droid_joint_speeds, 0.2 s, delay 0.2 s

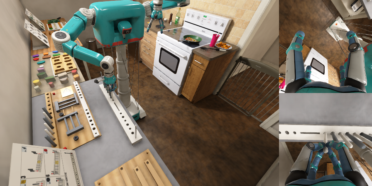R joints 60 59 -75 93 -101 74 93, 464 -314 144, -1 -1 -100, -70 72 0, 6, tips 0 -10 122, 10 0 122, 0 10 122, -10 0 122. L joints 97 57 -62 121 -66 97 -2, 330 151 445, 0 0 -100, 0 -100 0, 126, tips 0 73 123, 73 0 123, 0 -73 123, -73 0 123. Torso joints 659. Base. Camera 1138 -526 764, -60 41 -69, 54 84 3

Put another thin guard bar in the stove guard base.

[-0.05, -0.06, -0.03, -0.07, -0.05, -0.06, -0.01, 1.00, 0.000, 0.000, 0.000, 0.000, 0.000, 0.000, 0.000, 0.000, 0.000, 0.000, 0.000, 0.000, 0.00, 0.00, 0.00, 0.00, 0.00, 0.00, -0.01, 0.00, 0.000, 0.000, 0.000, 0.000, 0.000, 0.000, 0.000, 0.000, 0.000, 0.000, 0.000, 0.000, 0.000, 0.000, 0.000, 0.00]
